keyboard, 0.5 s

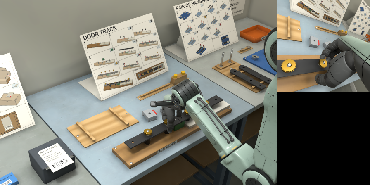R 146 879 1059, -1 100 0, -3 0 100, 46, tips 19 27 149, 32 92 151, 9 92 151, -13 48 80. Base. Camera 1812, 2 57 82, 100 -4 0

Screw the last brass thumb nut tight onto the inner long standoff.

> a17 w1 e36 x18 thumb 0 1 0 index -1 -6 -2 middle -1 -6 -3
